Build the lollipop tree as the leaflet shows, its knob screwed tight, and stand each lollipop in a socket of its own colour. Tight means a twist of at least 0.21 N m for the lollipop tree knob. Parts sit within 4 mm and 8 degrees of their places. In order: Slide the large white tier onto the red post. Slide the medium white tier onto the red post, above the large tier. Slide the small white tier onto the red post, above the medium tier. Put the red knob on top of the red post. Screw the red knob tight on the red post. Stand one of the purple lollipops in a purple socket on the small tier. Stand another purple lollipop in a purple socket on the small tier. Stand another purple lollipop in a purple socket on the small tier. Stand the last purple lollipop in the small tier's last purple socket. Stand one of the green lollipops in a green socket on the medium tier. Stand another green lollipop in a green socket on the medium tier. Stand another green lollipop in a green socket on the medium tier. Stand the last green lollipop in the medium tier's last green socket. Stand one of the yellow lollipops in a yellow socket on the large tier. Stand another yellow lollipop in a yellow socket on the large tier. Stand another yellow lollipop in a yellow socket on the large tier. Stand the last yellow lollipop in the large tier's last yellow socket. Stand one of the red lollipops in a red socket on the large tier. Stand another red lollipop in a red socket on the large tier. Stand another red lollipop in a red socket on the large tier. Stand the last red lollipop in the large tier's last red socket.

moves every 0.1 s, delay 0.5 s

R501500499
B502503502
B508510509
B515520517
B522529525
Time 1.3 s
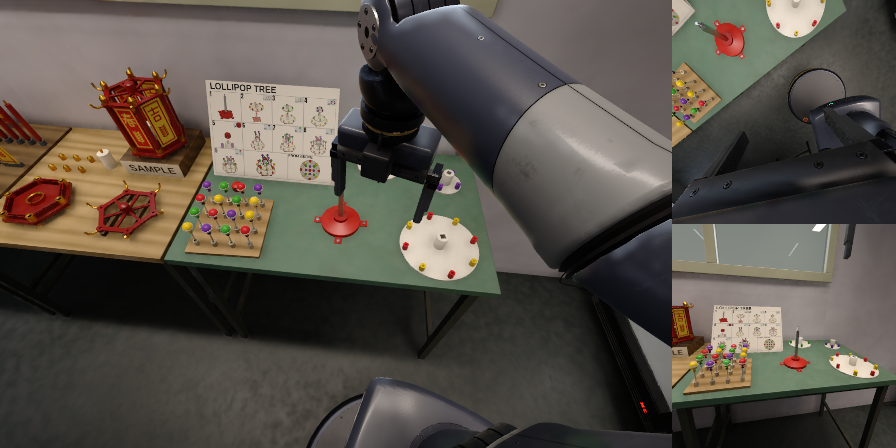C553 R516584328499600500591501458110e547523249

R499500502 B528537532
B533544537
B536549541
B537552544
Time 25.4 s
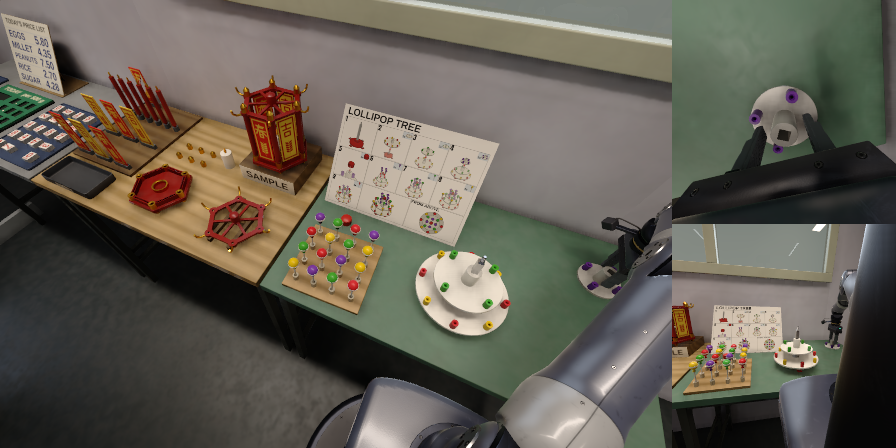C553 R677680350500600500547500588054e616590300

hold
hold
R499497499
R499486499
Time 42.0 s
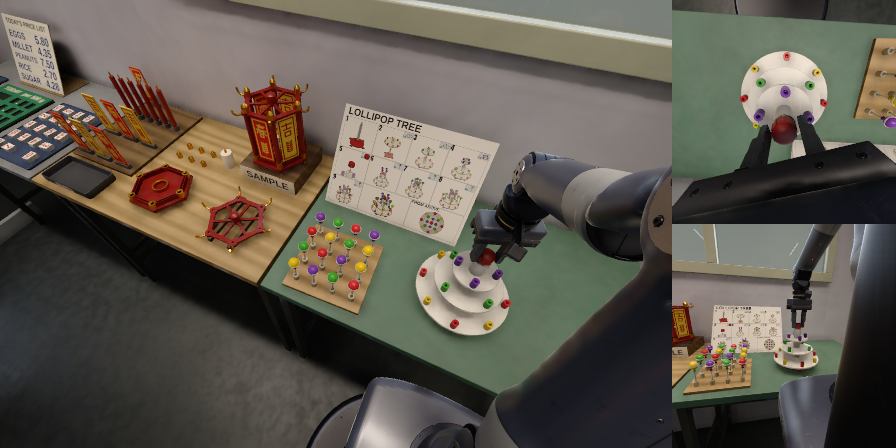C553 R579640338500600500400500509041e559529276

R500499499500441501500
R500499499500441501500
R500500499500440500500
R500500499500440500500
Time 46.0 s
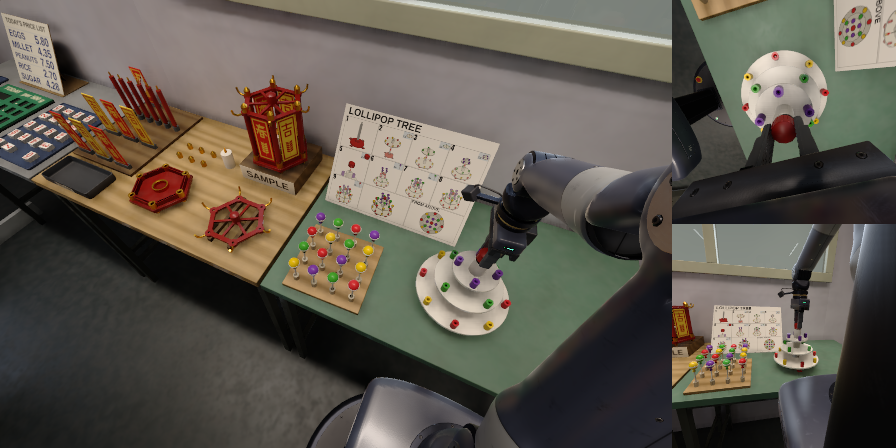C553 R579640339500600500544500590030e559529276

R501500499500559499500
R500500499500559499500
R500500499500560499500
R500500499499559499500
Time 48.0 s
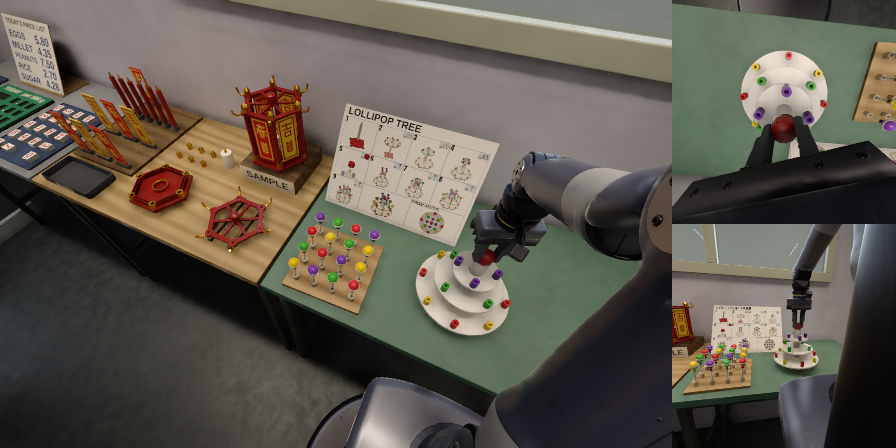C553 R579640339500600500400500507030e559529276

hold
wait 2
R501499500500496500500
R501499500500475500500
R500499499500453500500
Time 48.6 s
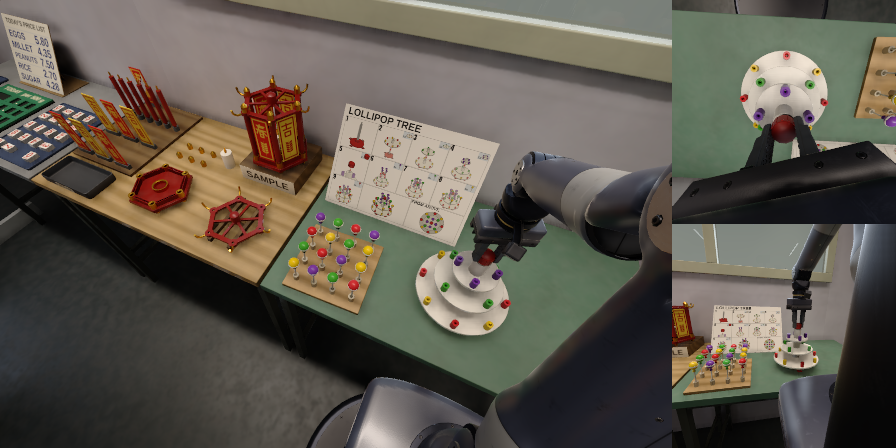C553 R579640339500600500400500509031e559529276

R500500499500442501500
R500500499500440501500
R501499500500440500500
R500499499500440500500
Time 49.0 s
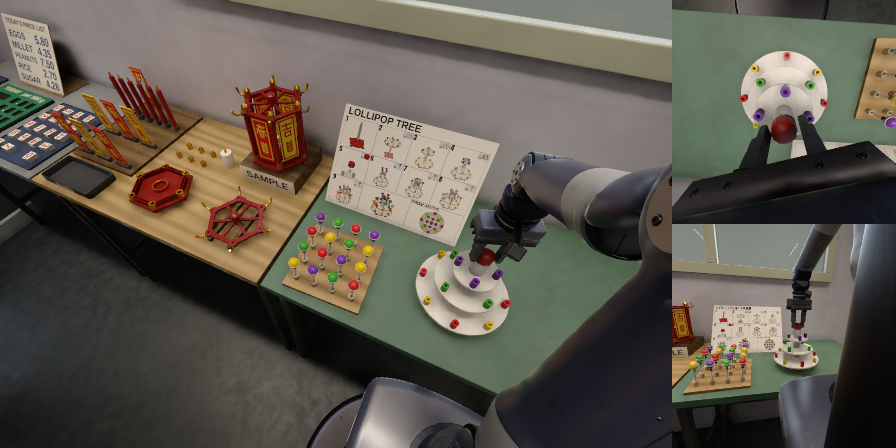C553 R579640339500600500400500507041e559529276

R500500499500441501500
R500500499500441501500
R501499500500441500500
R500499499500441500500
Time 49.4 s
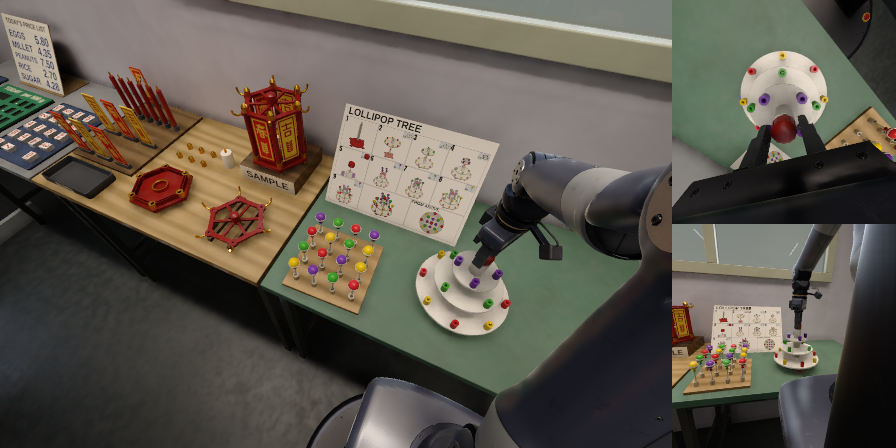C553 R579640339500600500425500434041e559529276

R500500499500440500500
R500500499500440501500
R500499500499440501500
R501499500500440500500
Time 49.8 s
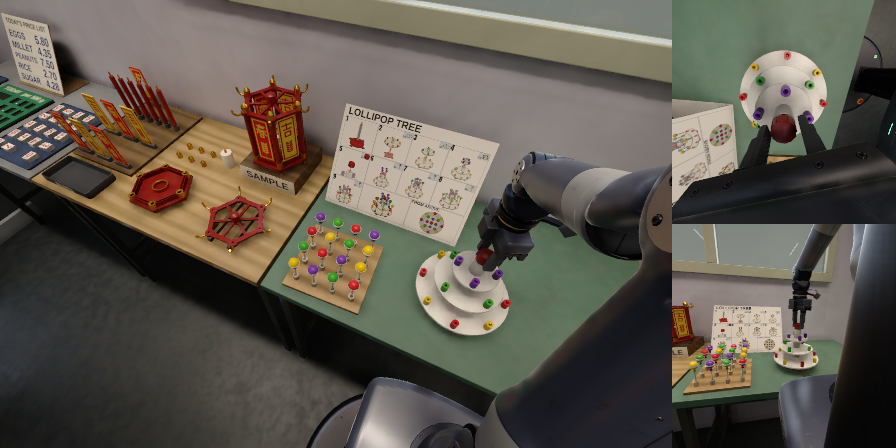C553 R579640339500600500505500400041e559529276

R500500499500441500500
R500500498500440500500
R500500499500440501500
R501499499500441501500
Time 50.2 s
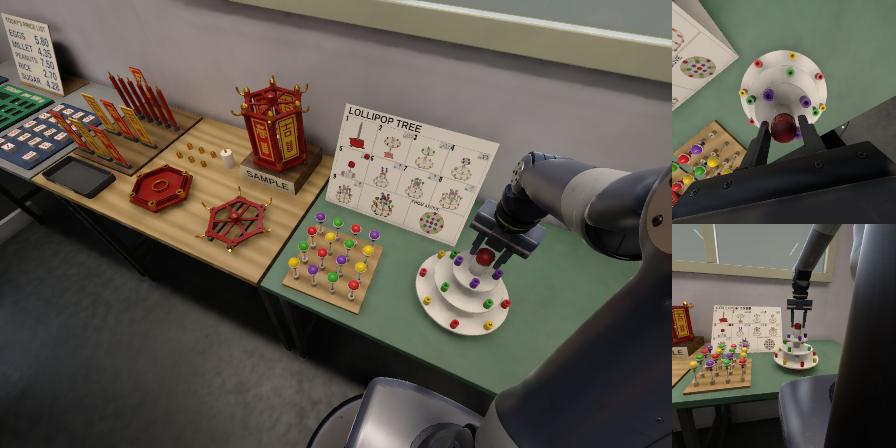C553 R579640339500600500581500441041e559529276

R501499500500440500500
R500500500500441500500
R500500499500441500500
R500500499500440500500
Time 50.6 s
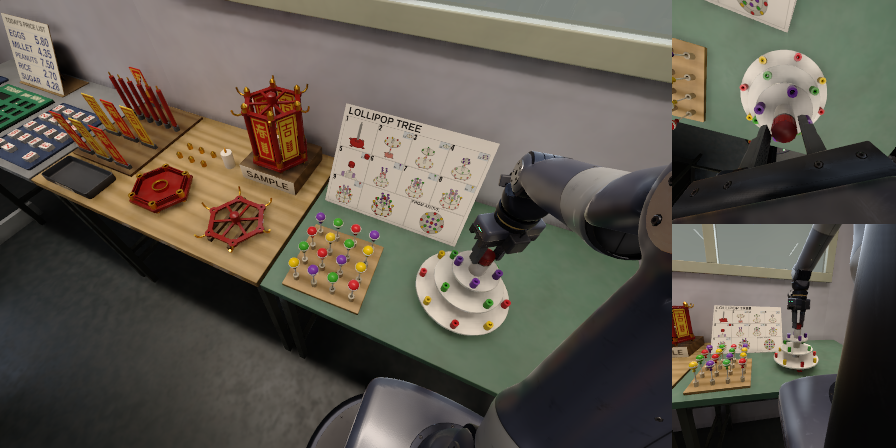C553 R579640339500600500596500527041e559529276

R500499499500441501500
R500499499500441501500
R501500499500441500500
R501500499500445500478
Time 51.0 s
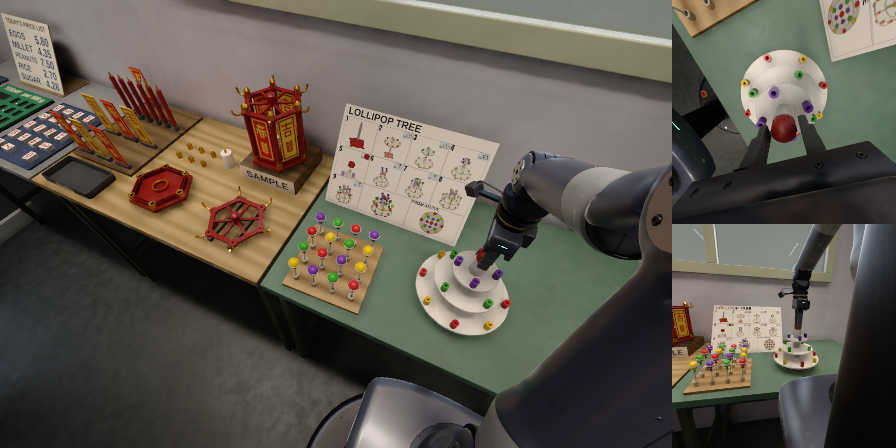C553 R579640339500600500539500592041e559529276

R500500500500465500500
hold
R500499499
R500499499500504500500
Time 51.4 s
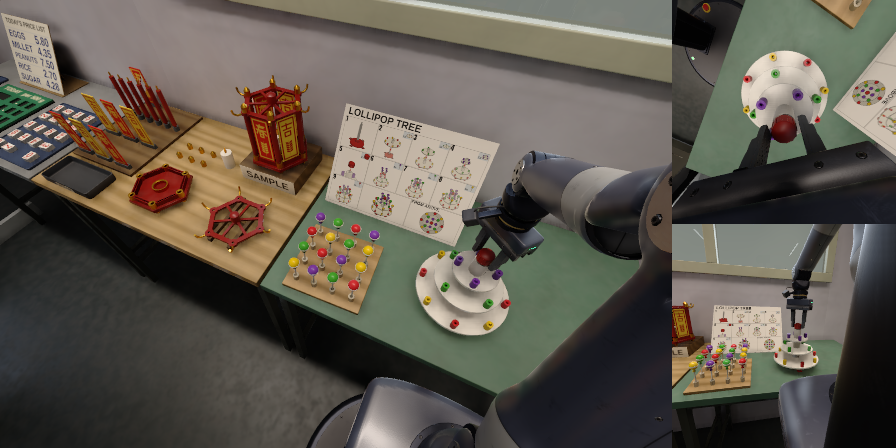C553 R579640339500600500452500588041e559529276

R500499499500525500500
R500499499500548500500
R500499499500558500500
R500499499500559499500
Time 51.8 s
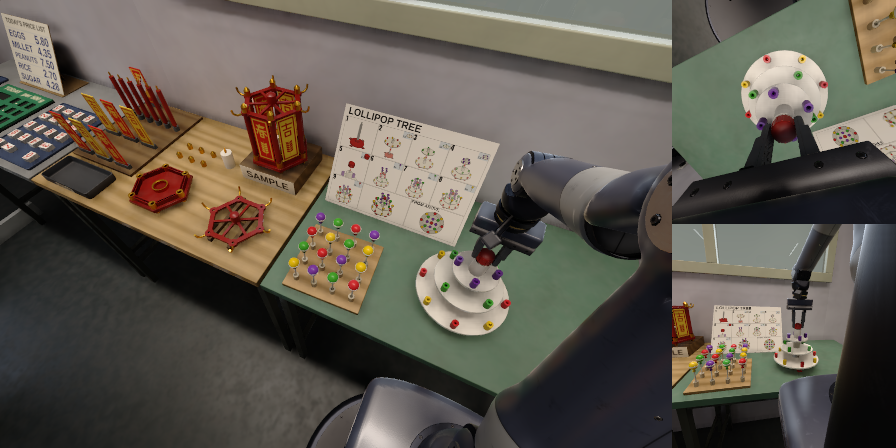C553 R579640339500600500414500551031e559529276

R500499499500560499500
R500499499500559499500
R500499499500559499500
R500500499500559499500
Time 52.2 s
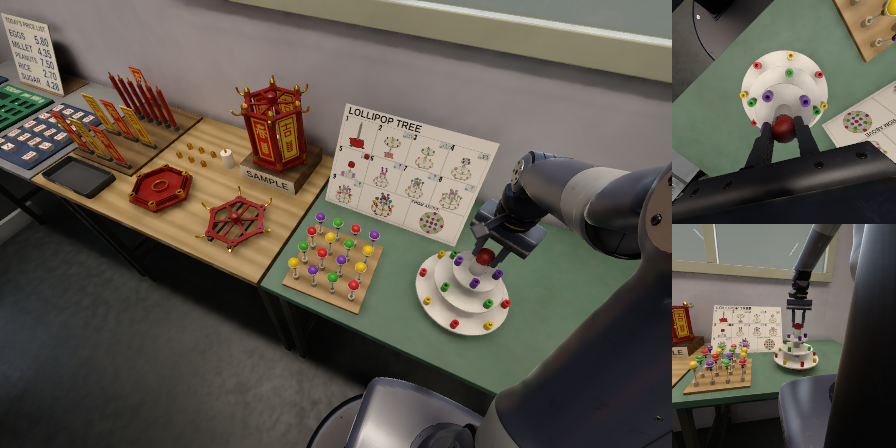C553 R579640339500600500438500579031e559529276

R500500499500560500500
R500500499500560500500
R500500499500559499500
R500500499500560499500
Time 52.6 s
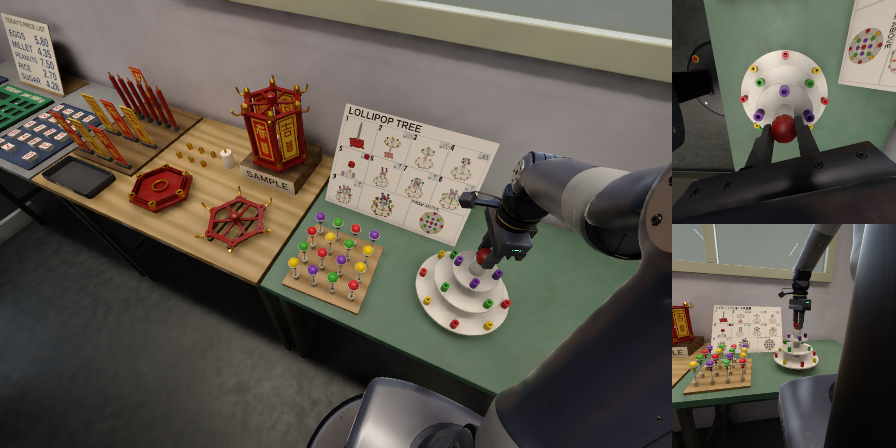C553 R579640339500600500523500597031e559529276

R500500499500559499500
R500500499500560499500
R500500499500560499500
R500500499500559499500
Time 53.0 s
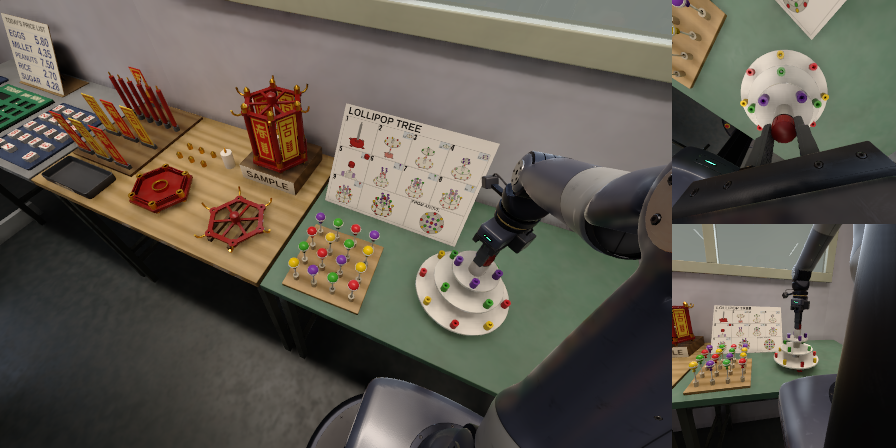C553 R579640339500600500590500544031e559529276

R500500499500559499500
R500500499500560499500
R500500499499560499500
R500500499499559499500
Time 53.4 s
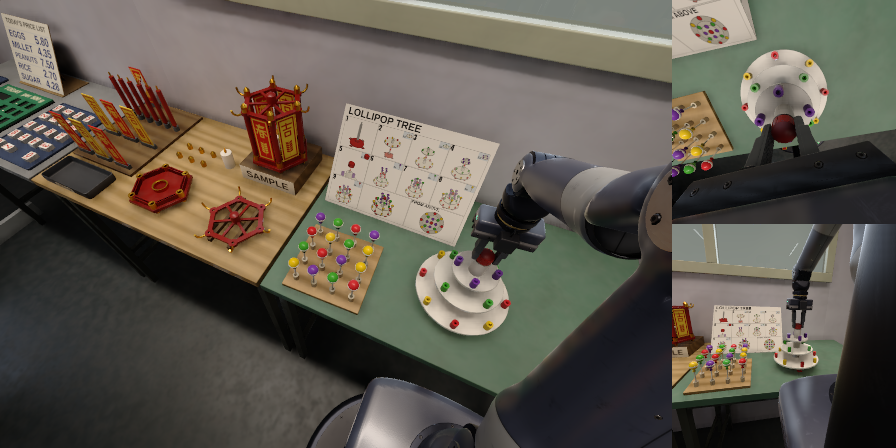C553 R579640339499600500590501456031e559529276

R500500499499560499500
R500500499499560499500
R500500499500560500500
R500500499500560500500
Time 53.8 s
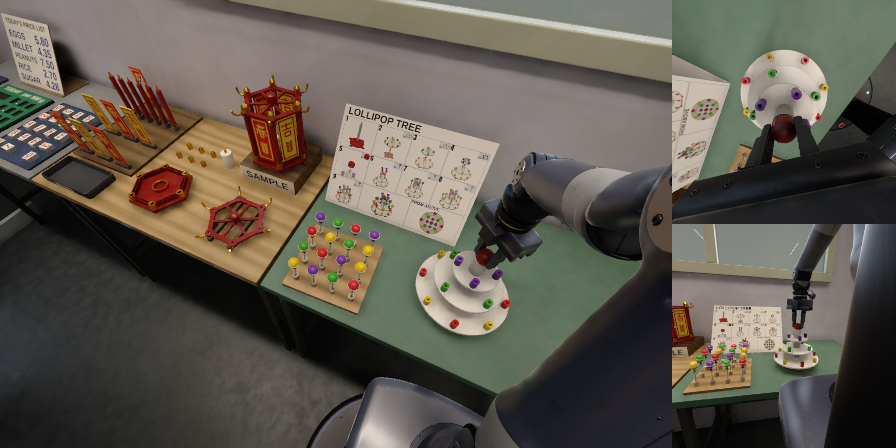C553 R579640339499600501522501402031e559529276

R500500499500560500500
R500500499500555499500
R500500499500535499500
R500500499500512499500
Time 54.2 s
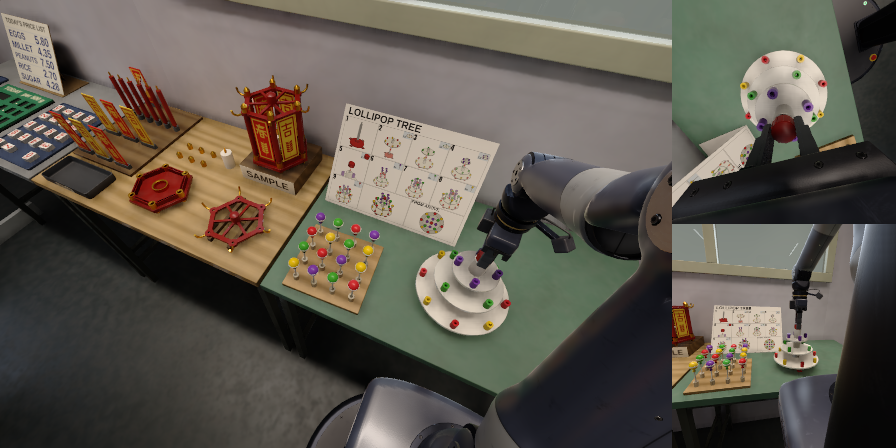C553 R579640339500600500437500422031e559529276

hold
hold
R500499499500500500510
hold
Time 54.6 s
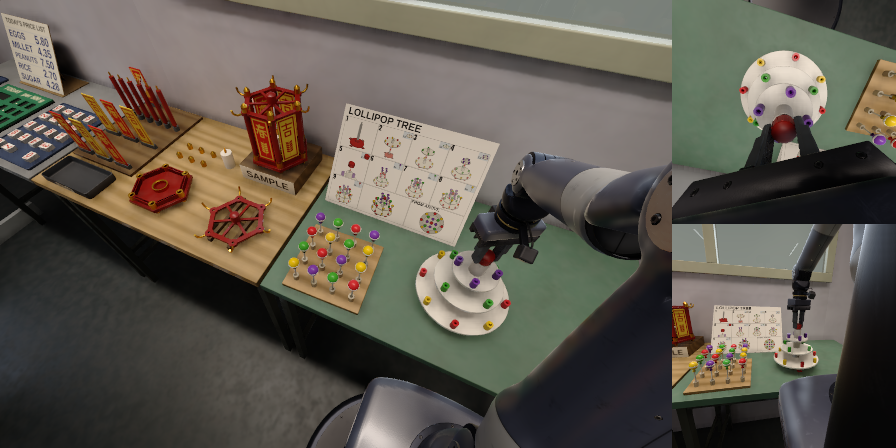C553 R579640339500600500400500498031e559529276

R501500499500500499500
R501500499
R500499499500496500500
R500499500500475500500
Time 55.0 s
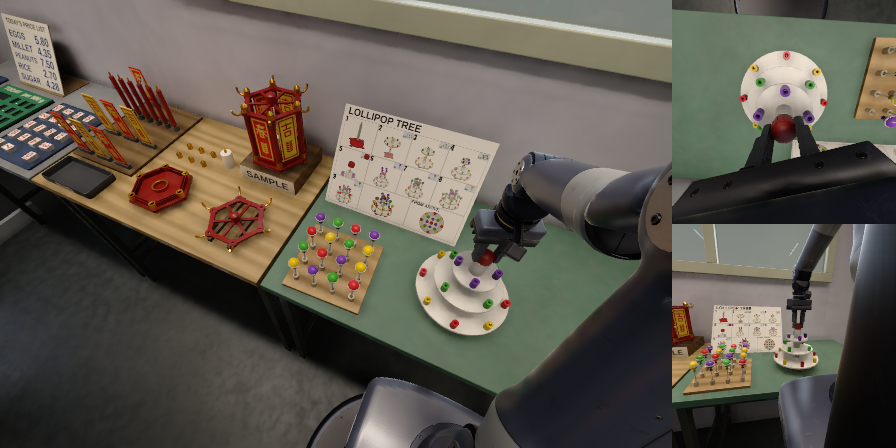C553 R579640339500600500400500509031e559529276

R501500500500453500500
R500500499500443501500
R500499499500441501500
R500499499500440500500
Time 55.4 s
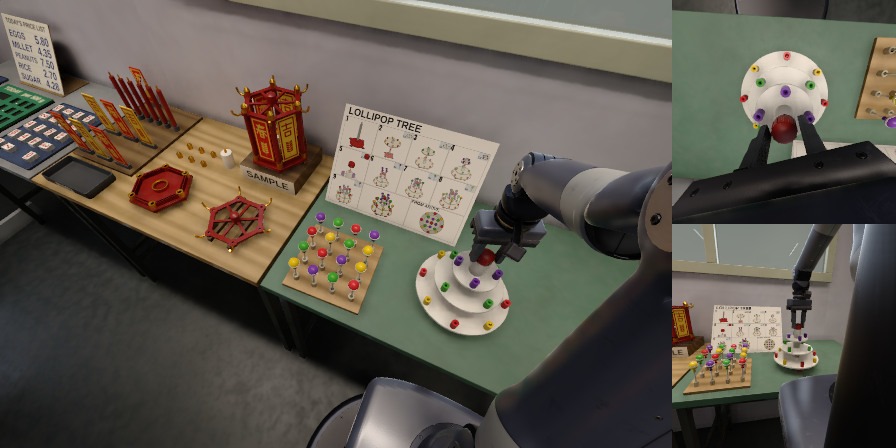C553 R579640339500600500400500508041e559529276

R501500499500440500500
R501500499500441501500
R500499500500441501500
R500499500500440501500
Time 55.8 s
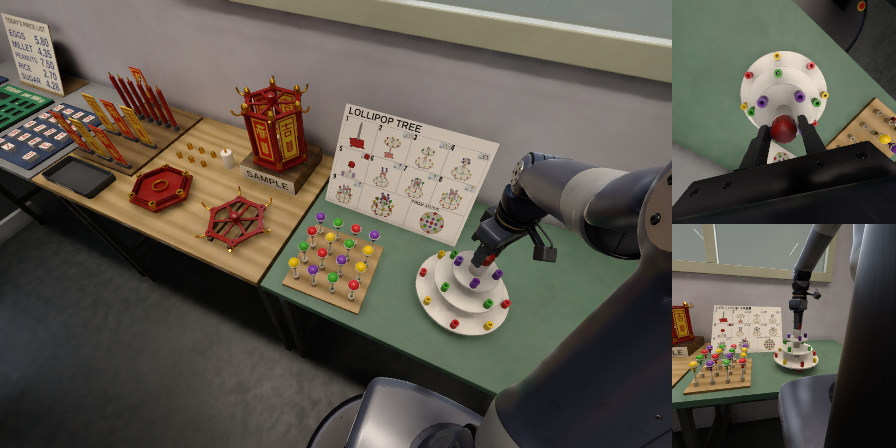C553 R579640339500600500418500443041e559529276

R500500499500440500500
R500500499500440500500
R500499499500441501500
R501499500500440501500
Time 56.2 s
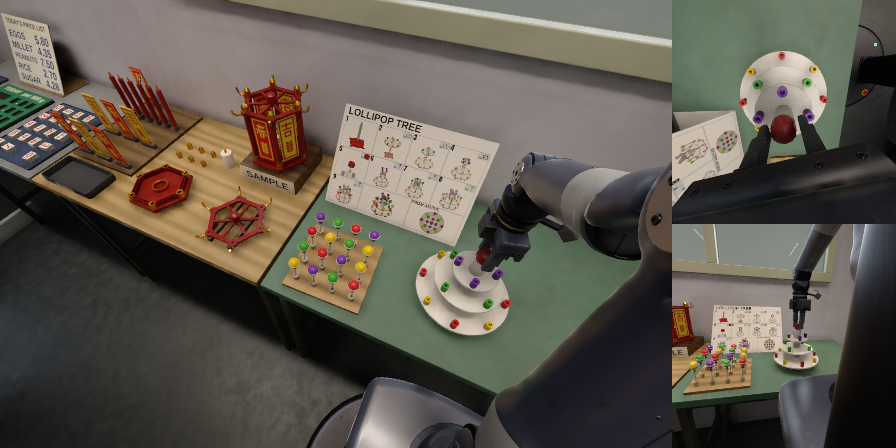C553 R579640339500600500493500400041e559529276

R501500499500440500500
R500500499500441500500
R500500499500441500500
R500499500500440500500
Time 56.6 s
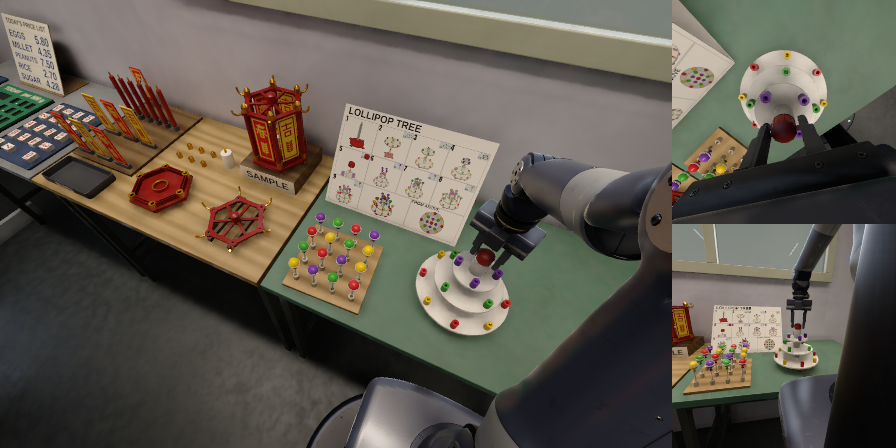C553 R579640339500600500574500433041e559529276

R500499499500440500500
R500499499500441501500
R501500499500441501500
R501500500500441500500
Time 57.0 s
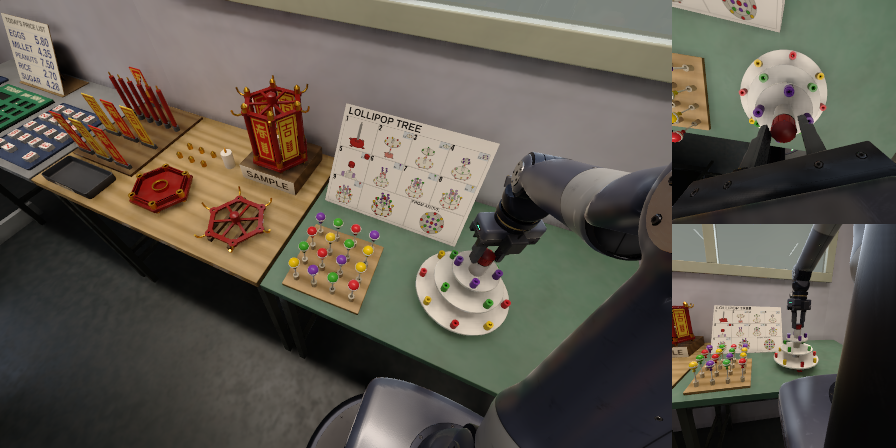C553 R579640339500600500599500516041e559529276

R500500499500441500500
R500500499500440500500
R500499499500440500500
R500499500500441500500
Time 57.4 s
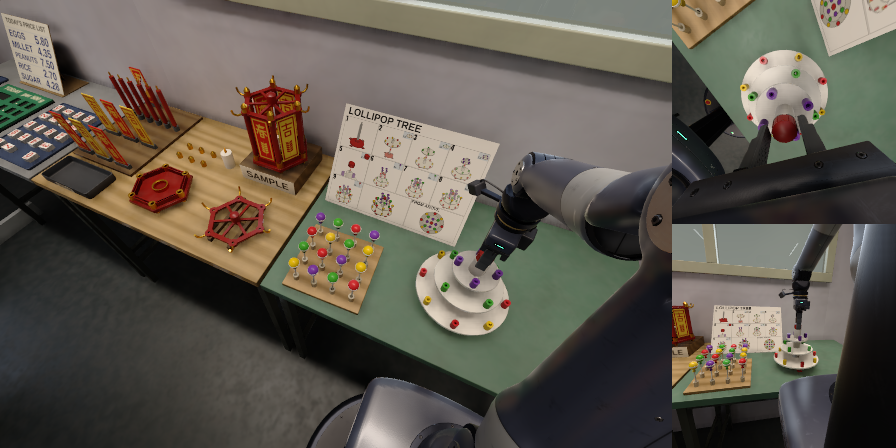C553 R579640339500600500549500587041e559529276

R500500500500445501478
R500500499500465501500
R501499499500488500500
hold
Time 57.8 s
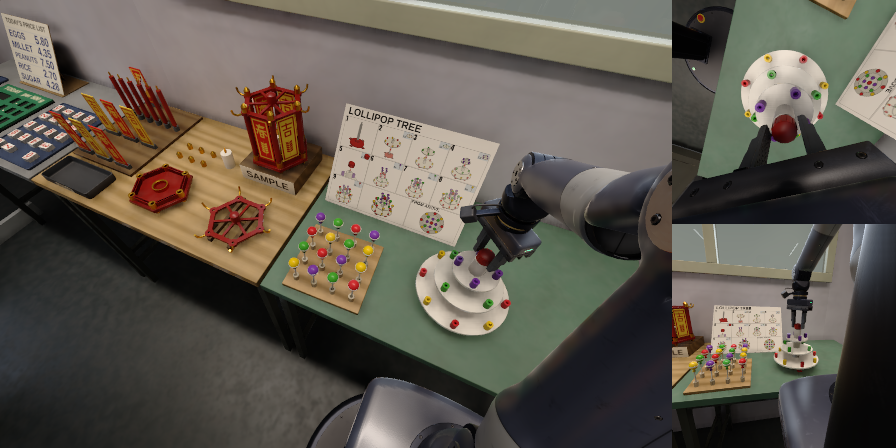C553 R579640339500600500462500592041e559529276

R500499499500504500500
R500499499500525500500
R500499499500548499500
R500499499500558499500
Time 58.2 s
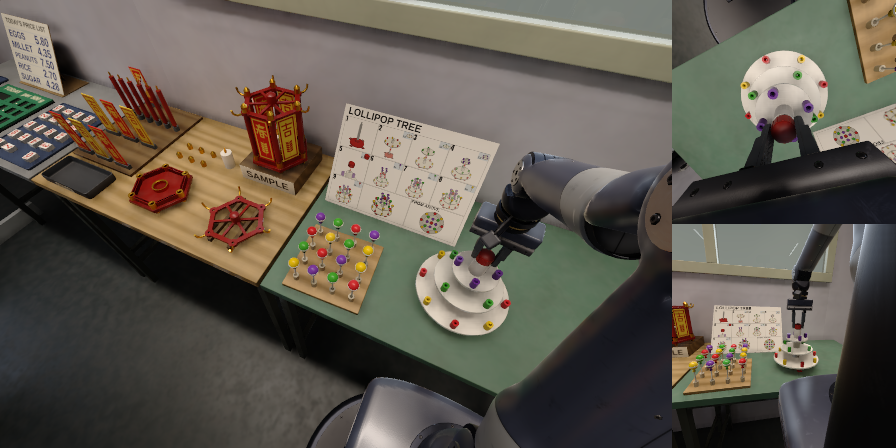C553 R579640339500600500414500551031e559529276

R500499499500559499500
R500499499500559499500
R500499499500560499500
R500499499500559499500
